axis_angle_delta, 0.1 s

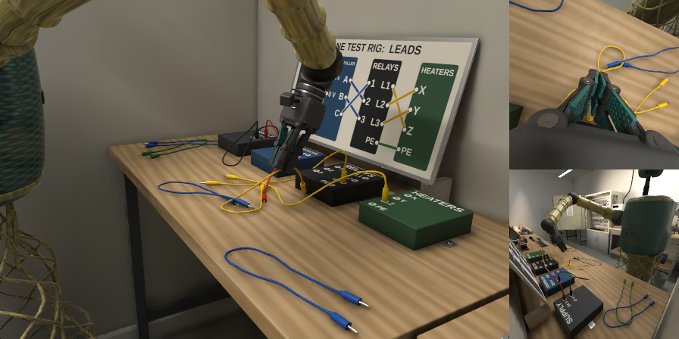R 652 -340 957, -42 -3 -91, -10 99 1, 3. Base. Camera 195 -1133 1230, 42 86 -30, 90 -44 0

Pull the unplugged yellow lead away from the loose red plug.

position: -1.0 -3.4 1.3; rotation: -0.89 0.21 0.41 0.3; gripper: 0.0
base: 0.0 0.0 0.0
